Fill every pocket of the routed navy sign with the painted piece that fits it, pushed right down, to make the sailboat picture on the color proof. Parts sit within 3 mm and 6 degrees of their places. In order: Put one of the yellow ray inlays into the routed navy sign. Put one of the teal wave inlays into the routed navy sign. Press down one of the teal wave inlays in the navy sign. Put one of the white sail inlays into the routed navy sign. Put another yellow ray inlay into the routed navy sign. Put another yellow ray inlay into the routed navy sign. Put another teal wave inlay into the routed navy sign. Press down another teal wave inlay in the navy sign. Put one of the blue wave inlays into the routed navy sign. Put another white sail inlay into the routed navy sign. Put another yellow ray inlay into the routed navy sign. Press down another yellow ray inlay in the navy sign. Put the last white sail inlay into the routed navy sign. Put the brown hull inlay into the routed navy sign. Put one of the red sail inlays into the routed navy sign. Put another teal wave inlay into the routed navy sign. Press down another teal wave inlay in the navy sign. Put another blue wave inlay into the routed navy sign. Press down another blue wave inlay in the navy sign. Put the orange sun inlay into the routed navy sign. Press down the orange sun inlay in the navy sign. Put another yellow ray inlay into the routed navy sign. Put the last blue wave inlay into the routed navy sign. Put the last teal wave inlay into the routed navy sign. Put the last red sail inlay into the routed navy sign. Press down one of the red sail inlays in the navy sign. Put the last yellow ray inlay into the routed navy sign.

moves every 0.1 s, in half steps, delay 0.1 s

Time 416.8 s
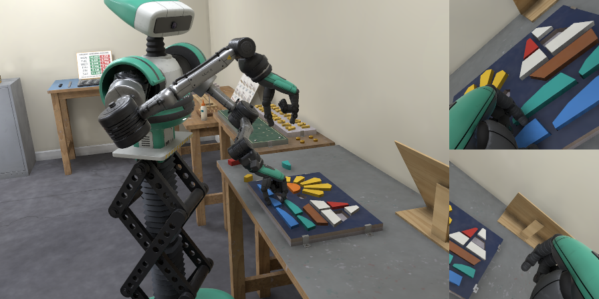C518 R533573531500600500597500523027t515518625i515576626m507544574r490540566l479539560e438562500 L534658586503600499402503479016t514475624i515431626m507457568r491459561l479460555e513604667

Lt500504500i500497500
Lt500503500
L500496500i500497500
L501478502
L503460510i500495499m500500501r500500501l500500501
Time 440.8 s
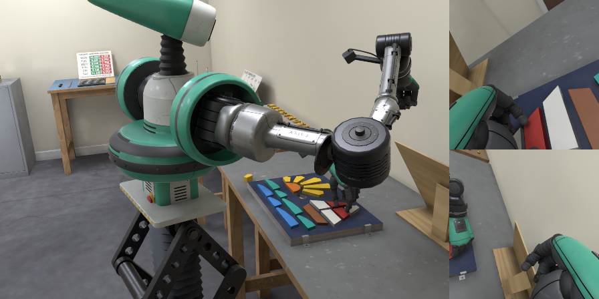C518 R600573518500600500551500586027t515518625i515576626m507544574r490540566l479539560e555561429 L584656564500600495455504589020t515478624i515429625m507456574r490459566l479461560e497588604

hold
hold
L499478498
L499448498i500501500
L500414500t500499500e497460535
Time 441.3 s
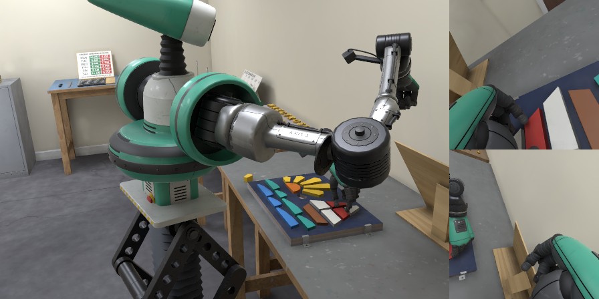C518 R600573518500600500551500586027t515518625i515576626m507544574r490540566l479539560e555561429 L584653563500600495455504589020t515478624i515429625m506456574r490460566l479461560e497588604

L498392501
L498378501
L494378505500494500500
L479400526501470502500
L463430547501446502500e435458576
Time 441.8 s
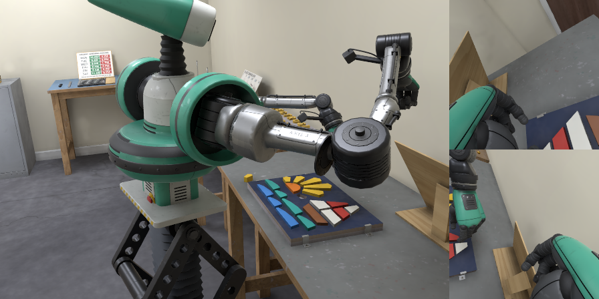C518 R600573518500600500551500586027t515518625i515576626m507544574r490540566l479539560e555561429 L582621566500600496447503584019t515477624i515430625m506456574r490460566l479461560e492574617

L452464561500434500500
L448488566498430501500
L447498564498426501500
L449500563498426501500
L450500562500426500500
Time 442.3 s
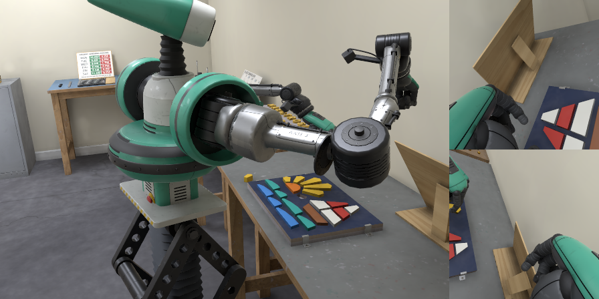C518 R600573519500600500551500586027t515518625i515576626m507544574r490540566l479539560e555562429 L569617584504600497406504534019t515477624i515430625m506456574r490460566l479461560e470567634

L450500562500426500500
L449500563500426500500
L449502565501426502500
L449502565501426502500e470494508
L449502565499426503500
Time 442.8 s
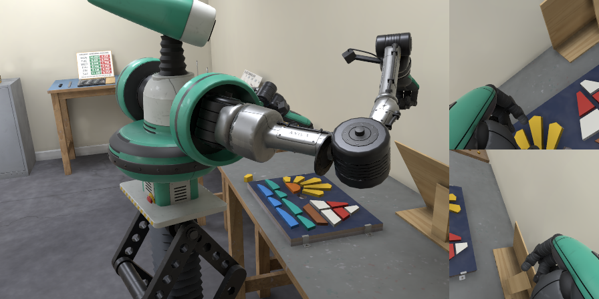C518 R600573518500600500551500586027t515518625i515576626m507544574r490540566l479539560e555562429 L555617601506600500406505466019t515477624i515430625m506456574r490460566l479461560e457567639

L449500565499426503500
L451500564502426504500
L451502564502426504500
L449502565500426504500
L449500565500426504500e502500499
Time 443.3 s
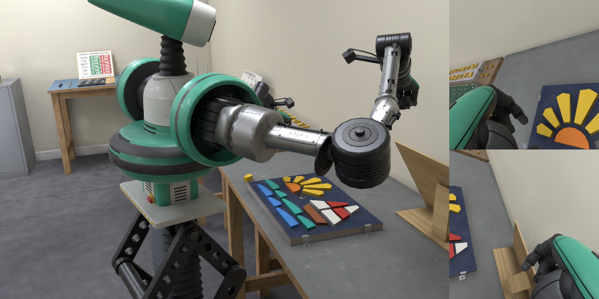C518 R600573518500600500551500586027t515518625i515576626m507544574r490540566l479539560e555562429 L542616619504600503449505414019t515477624i515430625m506456574r490460566l479461560e453568639

L449502565500426504500e504496500
L449504565502424504500
L449510565499424503500
L449516565499426503500
L449524565499426503500
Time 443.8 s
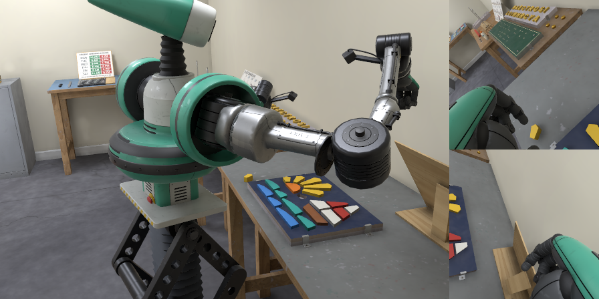C518 R600573518500600500551500586027t515518625i515576626m507544574r490540566l479539560e555562429 L530617635502600505509504401019t515477624i515430625m506456574r490460566l479461560e452568639

L449540565499426503500e504506498
L451558564499428503500e504504498
L458582556499436503500e511516495
L467602545499448503500
L477610529500466500500
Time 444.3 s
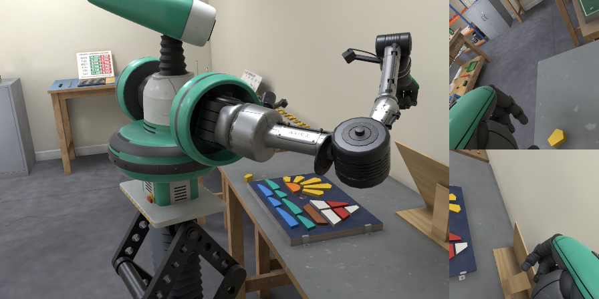C518 R600573518500600500551500586027t515518625i515576626m507544574r490540566l479539560e555561429 L517634652497600504567505426019t515477624i515430625m506456574r490460566l479461560e452571639

L487602515500482500500
L496576506
L498550501
L499526498
hold
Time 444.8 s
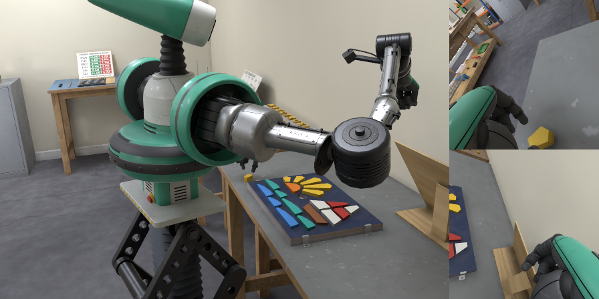C518 R600573518500600500551500586027t515518625i515576626m507544574r490540566l479539560e555561429 L515655655496600503576505435019t515477624i515430625m506456574r490460566l479461560e456580635

hold
hold
hold
L501512502500498500500
L502526504t500498500i500502500
L501530502t500497499i500503499m500500499r500500499l500500499
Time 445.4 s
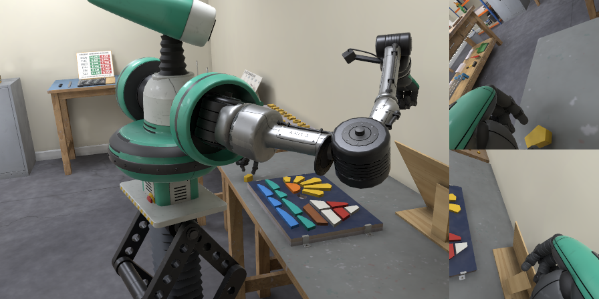C518 R600573518500600500551500586027t515518625i515576626m507544574r490540566l479539560e555561429 L515658655497600503576505435018t515476624i515430625m506456574r490460566l479461560e457582635

L498526501t500499500i500502500m499500500
L498514501t500496500i500504500m499500500
L500504500m500500501l501500500
Li500504500
Lt500497500i500504500r500500501
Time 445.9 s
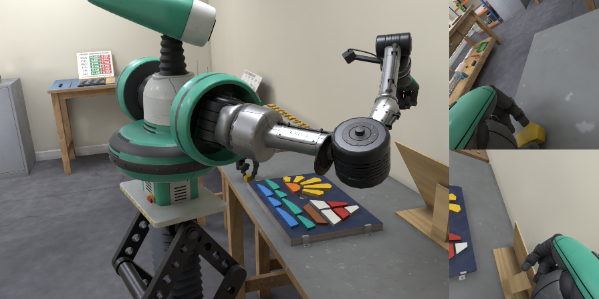C518 R600573518500600500551500586027t515518625i515576626m507544574r490540566l479539560e555561429 L515662656497600503576505435011t515472624i516435625m506457574r490460566l479461559e458583634

Lt500497500i500504500
Lt499501500i499500500
Lt500498499i500503499m500500498r500500499l500500499
L500496500m500500497r500500497l500499498
L500478500t500496499i500504499m500500497l500500498e496484506
L503456496500504500500m500500497r500500497l500499498
L513440480500520500500r500499498
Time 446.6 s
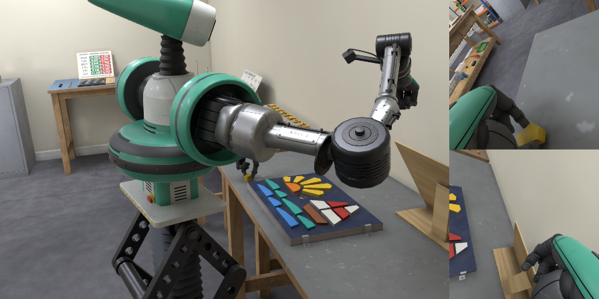C518 R600573518500600500551500586027t515518625i515576626m507544574r490540566l479539560e555561429 L515658656497600503576505435010t515471624i515437625m506456572r490460564l479461557e457580635

L526440463500538500500
L541462447500552500500m500500499l500500499
L550486438500562500500
L553500432500568500500e513494500
L552502432500570500500
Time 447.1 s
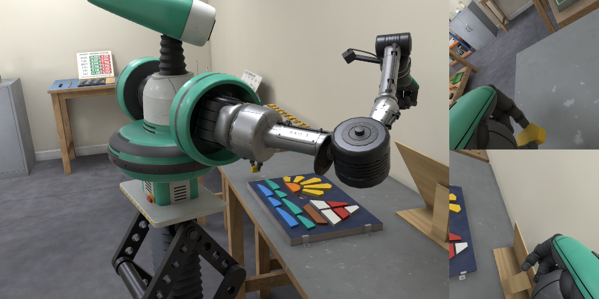C518 R600573518500600500551500586027t515518625i515576626m507544574r490540566l479539560e555561429 L525649643499600504541504409010t515471624i515437625m506456570r490459562l479460556e457577636

L552500434500570500500
L552498434500568500500
L552500432500568500500
L552500432499568498500e511492499
L552500434499568498500e513490498
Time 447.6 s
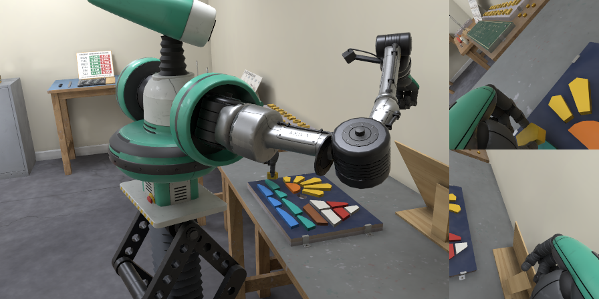C518 R600573518500600500551500586027t515518625i515576626m507544574r490540566l479539560e555562429 L539649624501600505477505403010t515471624i515437625m506456570r490459562l479460556e460576636

L552498434499568498500e513492498
L551500435500568500500e513494498
L551500435498568501500e514494497
L548502439497562499500e516496497
L542508448499554498500e516498497
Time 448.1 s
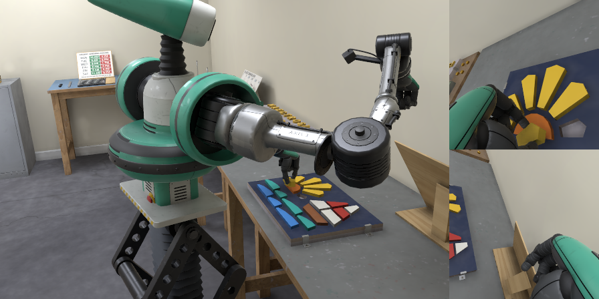C518 R600573518500600500551500586027t515518625i515576626m507544574r490540566l479539560e555561429 L553649606502600503423504436010t515471624i515437625m506456570r490459562l479460556e465575634

L529518468499536498500
L514526484497518499500
L505520496
L500506500
hold
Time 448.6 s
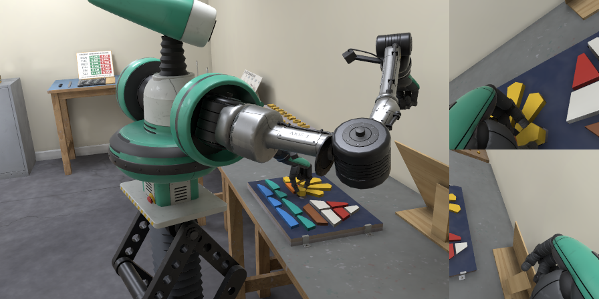C518 R600573518500600500551500586027t515518625i515576626m507544574r490540566l479539560e555562429 L558653599503600502410503456010t515471624i515437625m506456570r490459562l479460556e467576633

hold
L500500500
L503502501499496498500
L503506501501494497500
L502508499501494497500
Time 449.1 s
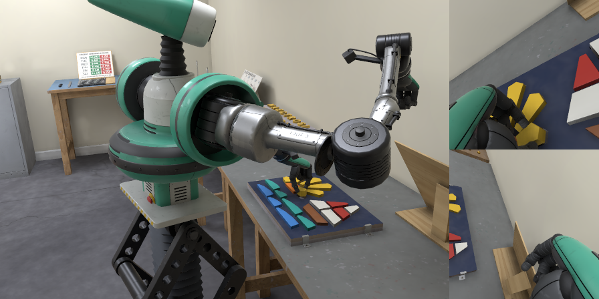C518 R600573518500600500551500586027t515518625i515576626m507544574r490540566l479539560e555562429 L558654599504600501411504454010t515471624i515437625m506456570r490459562l479460556e467576633

L500506500
L500506500
L498510501
L500512500
L500512500
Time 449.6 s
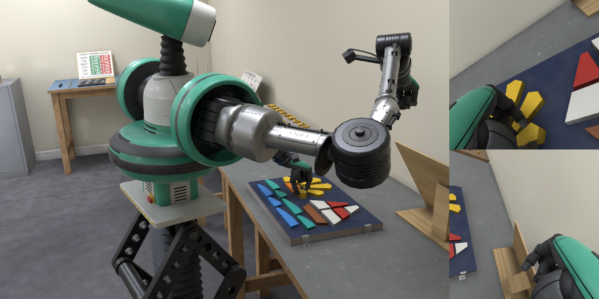C518 R600573518500600500551500586027t515518625i515576626m507544574r490540566l479539560e555562429 L558657599505600502412505452010t515471624i515437625m506456570r490459562l479460556e468578632

L500512500
L500508500
hold
hold
L500502500t500498500i500502500
Lt500499500i500501500
